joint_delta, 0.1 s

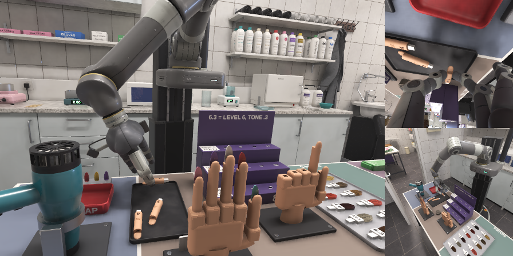R joints 15 70 -43 101 50 81 63, 438 -280 61, 9 43 -90, -99 10 -5, 10, tips 0 -16 176, 30 106 171, 0 17 178, -30 106 172. Torso joints 897. Camera 998 -436 342, -86 45 -22, 45 89 5

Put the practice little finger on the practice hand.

R500500500499499501500490t500504499i500502499m500495498r500508494
